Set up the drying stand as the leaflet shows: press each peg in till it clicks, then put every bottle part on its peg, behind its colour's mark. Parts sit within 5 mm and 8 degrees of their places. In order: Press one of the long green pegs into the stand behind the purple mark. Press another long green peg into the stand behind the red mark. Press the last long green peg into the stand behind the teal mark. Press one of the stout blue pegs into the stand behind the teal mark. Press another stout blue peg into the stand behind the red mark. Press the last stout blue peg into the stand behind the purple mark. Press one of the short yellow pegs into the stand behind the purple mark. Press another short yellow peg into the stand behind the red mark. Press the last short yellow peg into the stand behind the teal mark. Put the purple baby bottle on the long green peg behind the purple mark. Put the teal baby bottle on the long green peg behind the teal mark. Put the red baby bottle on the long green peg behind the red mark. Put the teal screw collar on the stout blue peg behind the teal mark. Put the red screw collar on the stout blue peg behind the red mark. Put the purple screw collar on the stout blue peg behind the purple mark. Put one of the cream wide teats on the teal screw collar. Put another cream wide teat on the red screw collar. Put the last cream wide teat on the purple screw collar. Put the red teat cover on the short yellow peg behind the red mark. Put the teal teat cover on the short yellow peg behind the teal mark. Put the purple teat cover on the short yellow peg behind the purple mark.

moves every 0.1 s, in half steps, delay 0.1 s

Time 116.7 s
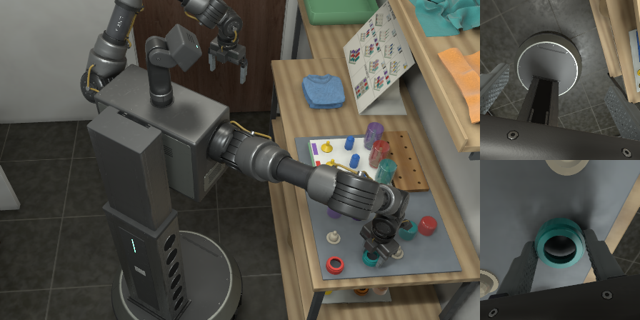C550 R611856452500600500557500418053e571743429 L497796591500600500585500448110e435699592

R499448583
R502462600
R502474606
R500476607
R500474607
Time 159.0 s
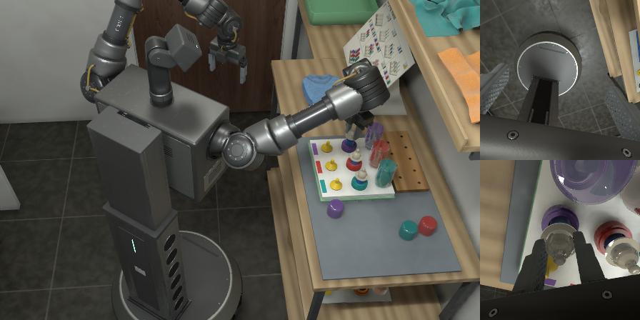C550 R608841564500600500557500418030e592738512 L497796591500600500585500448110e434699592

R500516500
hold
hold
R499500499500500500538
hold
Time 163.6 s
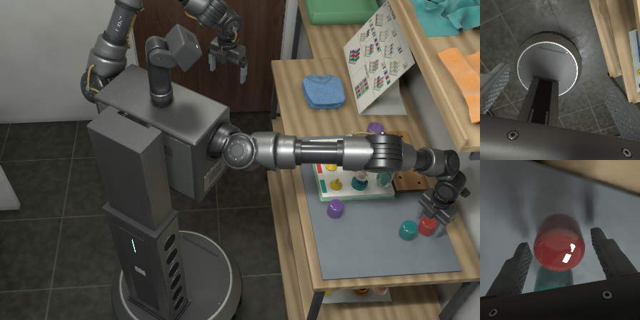C550 R662857481499600500556500417068e601761474 L497796591500600500585500448110e434699592

hold
hold
R500500500500500500477
hold
hold
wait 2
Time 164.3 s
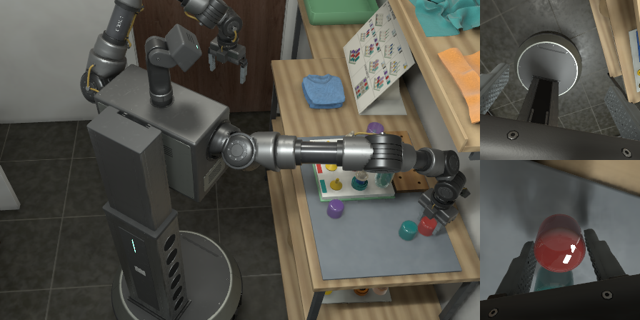C550 R662857481500600500556500417052e601761474 L497796591500600500585500448110e434699592

hold
R499484501
R499458501
R499430501500500500496
R499408499
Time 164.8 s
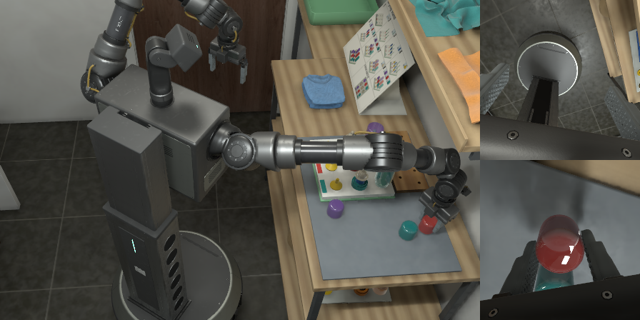C550 R662852481500600500556500417048e600756474 L498796591500600500585500448110e435699592

R497394500e484446504
R494390503
R482402516
R462422533
R439448550
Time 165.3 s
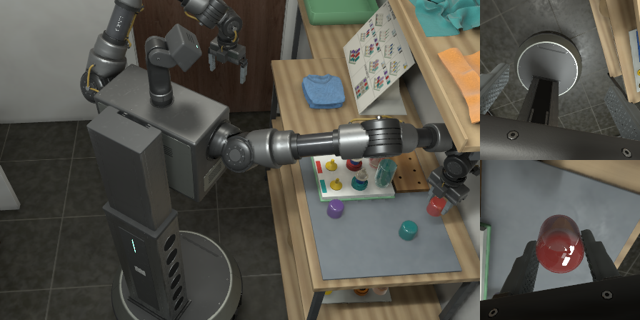C550 R660828482500600500556500417048e596744474 L497796591500600500585500448110e435699592

R425470561
R417488569
R414498572
R414502572
R414502572
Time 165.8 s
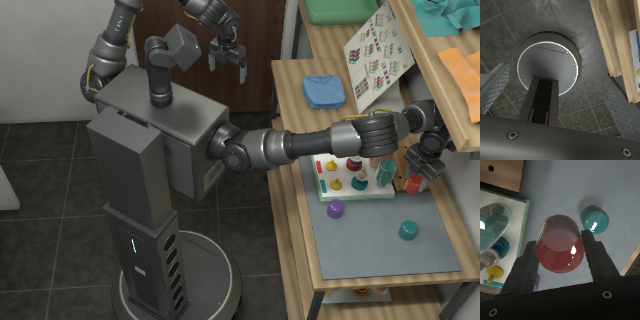C550 R642821497500600500556500417048e589734466 L497796591500600500585500448110e435699592

R412500574
R412500574
R412500574
R415502574
R414502575
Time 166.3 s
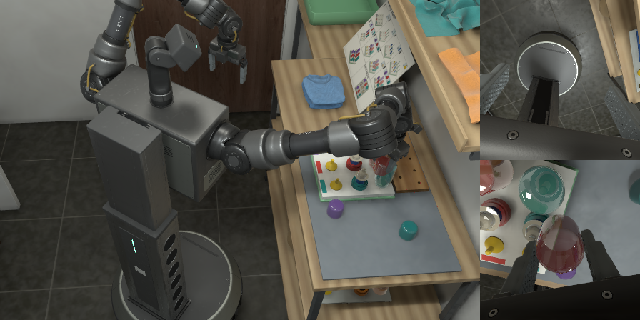C550 R620821515500600500556499417048e588732466 L497796591500600500585500448110e435699592

R415502574
R414506572
R414512572501498501500
R424532565e510500561
R441556551e518518561
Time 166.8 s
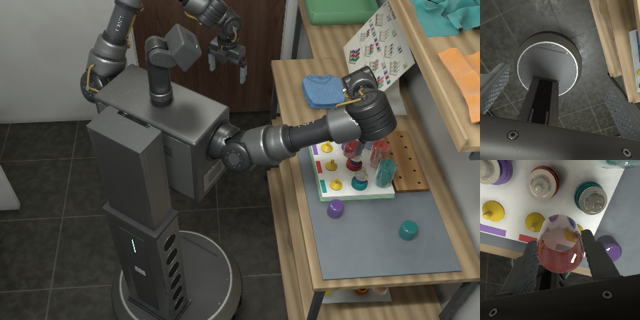C550 R596822535501600500557499418048e588727481 L497796591500600500585500448110e435699592

R462574533e524532552
R482580516e525540540
R494564506
R499532501
hold
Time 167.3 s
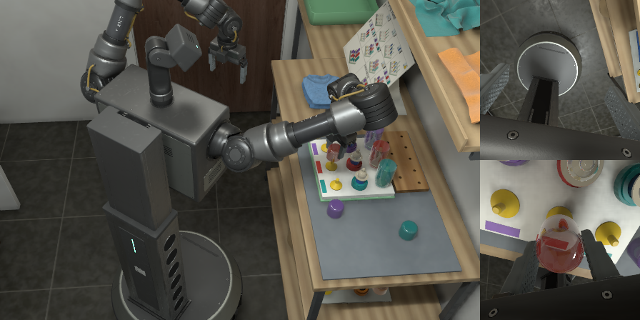C550 R590839541500600500557500418048e593734490 L498796591500600500585500448110e434699592

hold
hold
hold
hold
R500520500
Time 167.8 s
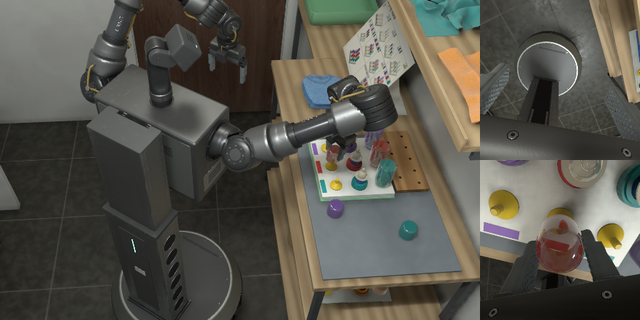C550 R590839541500600500557500418048e593734490 L497796591500600500585500448110e434699592

R500540500
R501548501
R501542501
R500534500
R499524499
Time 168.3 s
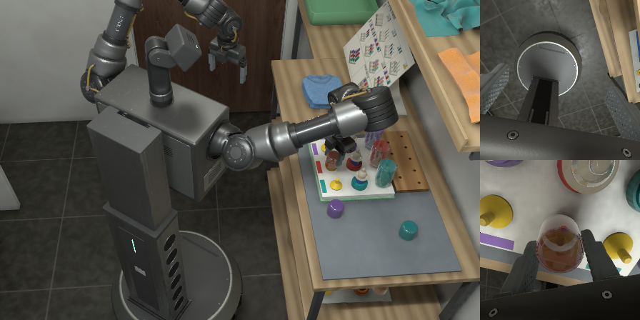C550 R590848541500600500557500418048e595739493 L497796591500600500585500448110e434699592

R499512499
hold
hold
R500500500500500500520
hold
hold
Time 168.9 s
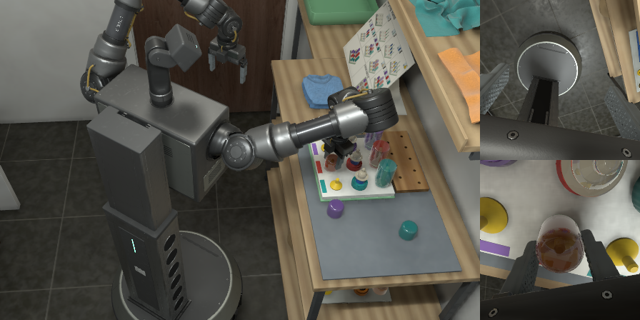C550 R590851541500600500557500418048e596741494 L497796591500600500585500448110e434699592

hold
hold
hold
R499496501
R500470500
R501440499
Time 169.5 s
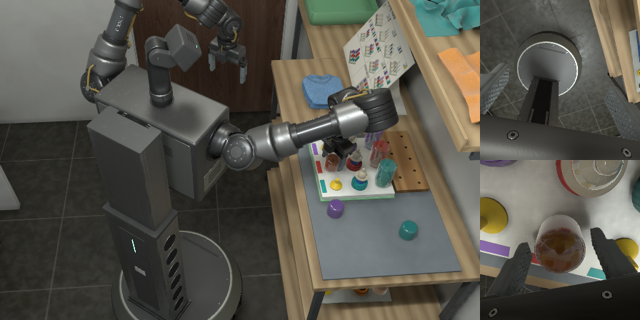C550 R590851541500600500557500418068e596740494 L497796591500600500585500448110e434699592

R506420492
R514416480
R534430458
R554454438
R566478422
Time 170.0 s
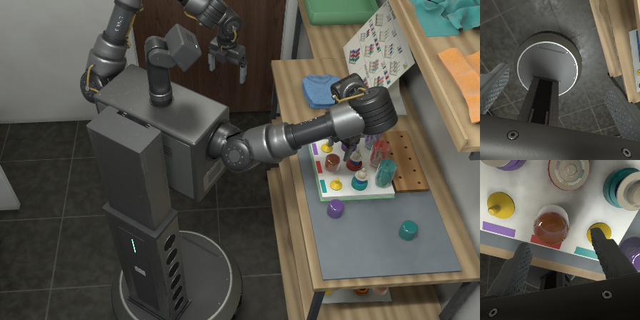C550 R595832535500600500557500418068e591732478 L497796591500600500585500448110e434699592

R571494418
R569500416e500534426
R569502416
R571502415
R571504415
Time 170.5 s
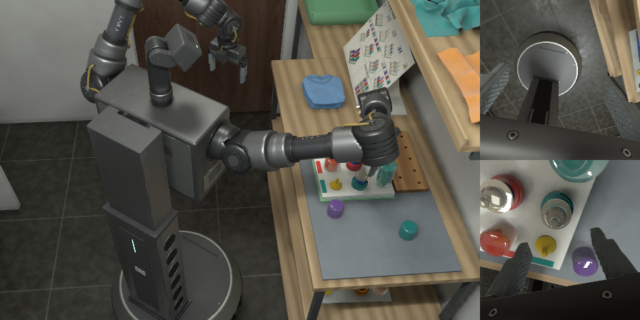C550 R612830515499600501557501418068e590740459 L497796591500600500585500448110e435699592

R571504415e486496472
R571502415e484486484
R572500414
R571502415
R572510416
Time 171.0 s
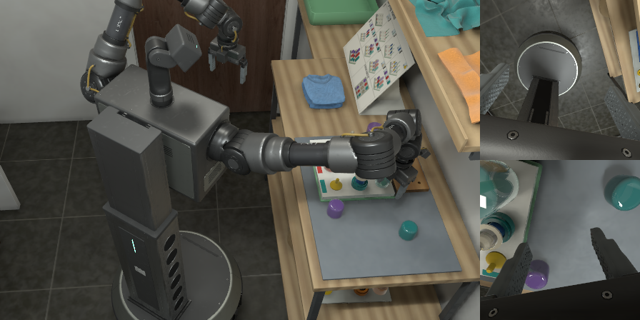C550 R629830495499600501557501418068e587739454 L497796591500600500585500448110e434699592

R569522419
R557544432
R541564450
R521576473
R510574490
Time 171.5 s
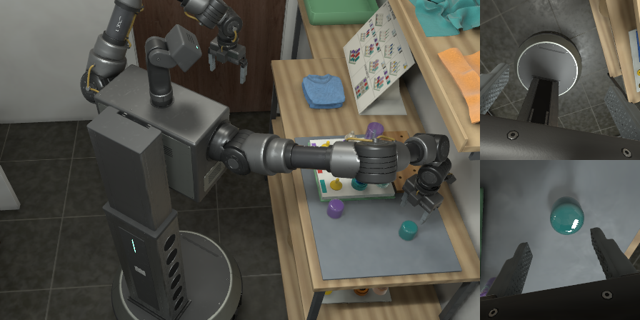C550 R645840477499600500557501418068e591749454 L497796591500600500585500448110e434699592

R501548499
hold
R499500501
hold
hold
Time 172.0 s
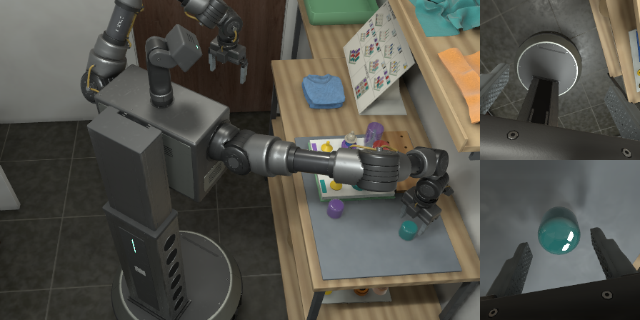C550 R645849476500600500557500418068e593753454 L497796591500600500585500448110e434699592

hold
R501520501
R501536501
R500542500
R500534500
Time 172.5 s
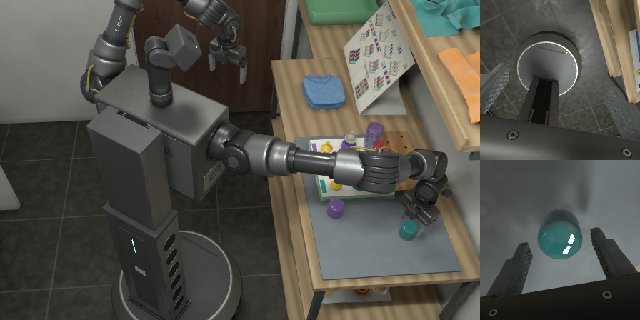C550 R645853476500600500557500418068e594756454 L497796591500600500585500448110e434699592

R500520500
hold
hold
R499500501
hold
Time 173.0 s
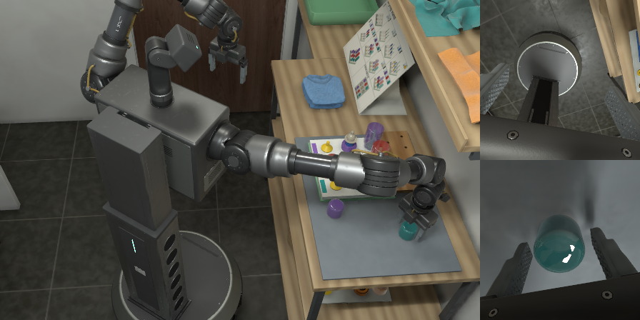C550 R645857476500600500557500418068e594758454 L497796591500600500585500448110e434699592

R500500500500500500477
hold
hold
hold
hold
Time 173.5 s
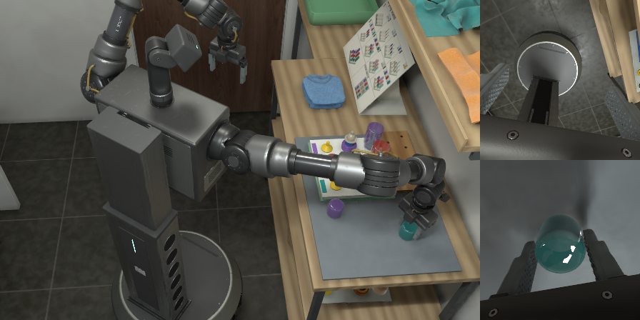C550 R645857476500600500557500418051e594758454 L497796591500600500585500448110e434699592

hold
R497486503
R492460506500500500496
R476440518500494500500
R453438538500486500500
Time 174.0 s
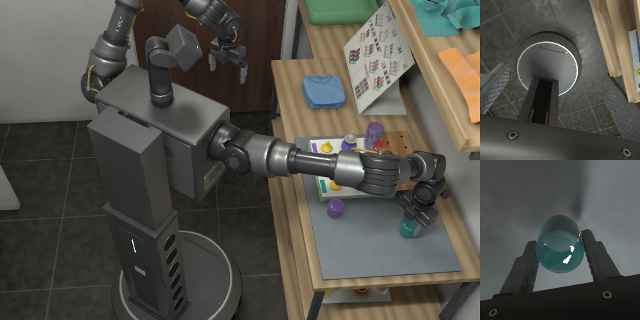C550 R643851478500600500558500418049e593753453 L498796591500600500585500448110e434699592

R432446554500482500500
R421460562500478500500
R415468568499476501500
R414472569500476503500
R415472571500476503500
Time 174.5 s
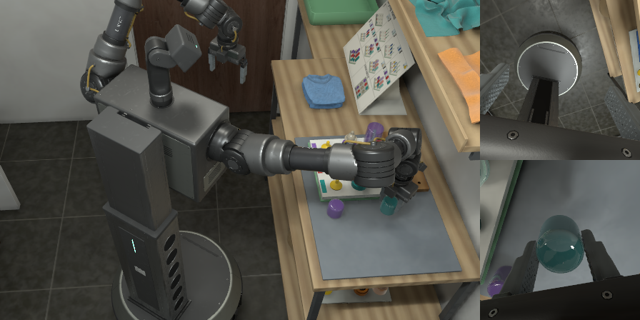C550 R624840494501600499572499431048e588743452 L497796591500600500585500448110e434699592

R415472571501476501500
R414472569501476501500
R412472571501476501500
R412478571500476503500
R417490569499478501500
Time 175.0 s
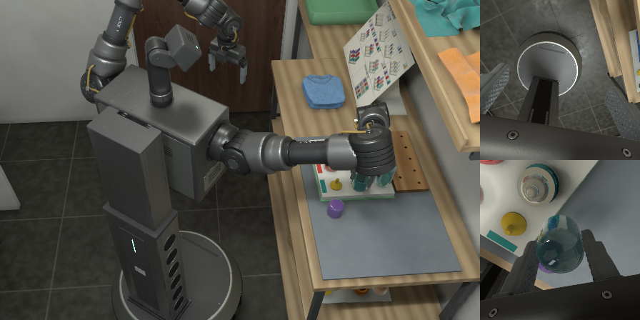C550 R602833511501600500585499448048e587735458 L497796591500600500585500448110e434699592

R431512558501482501500
R451538541501486501500
R476542521
R492526508
hold
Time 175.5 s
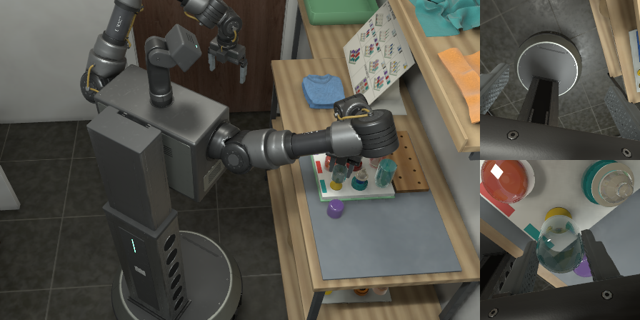C550 R592839520500600499590500456048e591736468 L497796591500600500585500448110e434699592

hold
R497498500
R499502501
R500520503
R500538503
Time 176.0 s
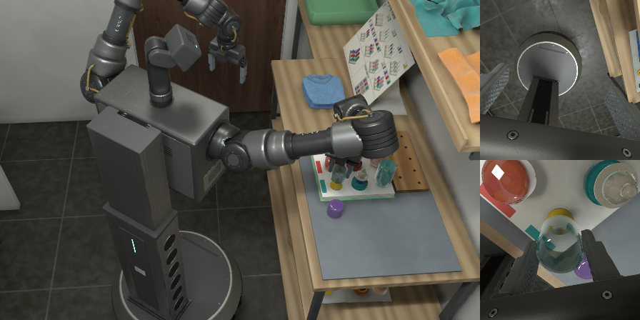C550 R591839520500600500590500456048e591736468 L497796591500600500585500448110e434699592

R500546500
R500542500
R499532501
R499524501
R500514500
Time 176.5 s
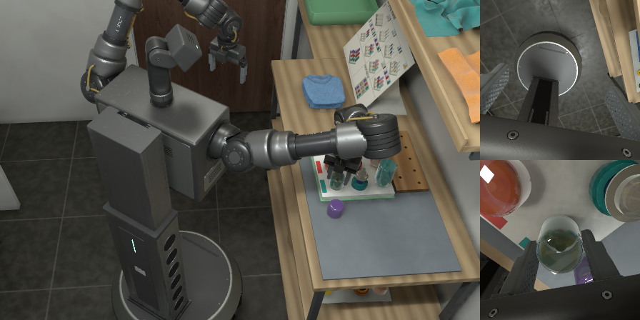C550 R592850520500600500590500456048e594741472 L497796591500600500585500448110e434699592

R500504500
hold
hold
R500500500500498500520
hold
R499500499500500500500
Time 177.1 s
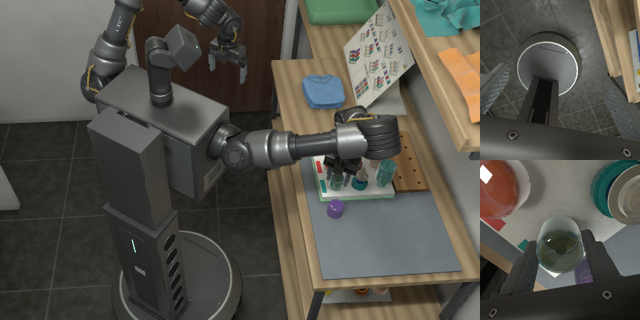C550 R592851520500600500590500457048e595743472 L497796591500600500585500448110e434699592

hold
hold
hold
R500484500
R500454497
